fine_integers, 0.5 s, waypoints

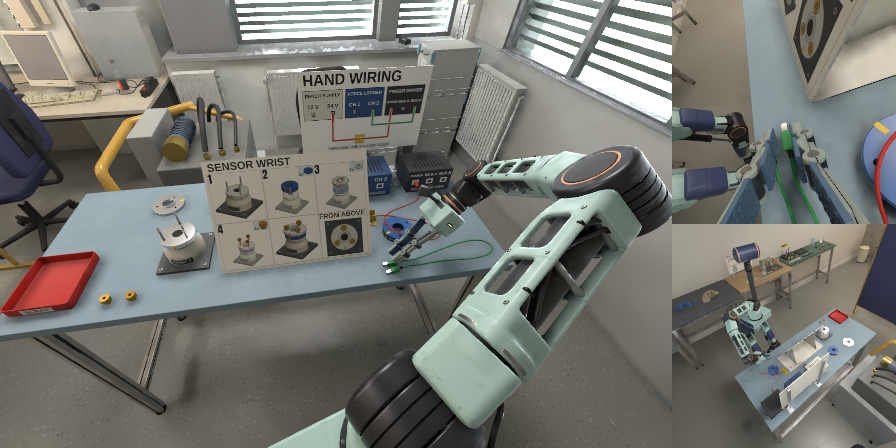R 400 -259 47, 5 70 -71, 96 -23 -16, 18. Base. Camera -5 102 667, 65 -28 -70, -40 -92 0
40014,-25879,4669,-19897,-14644,-6530,1849,0,0,0

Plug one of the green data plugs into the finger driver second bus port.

40349,-25249,3275,-19761,-14070,-5795,1922,16,35,-1
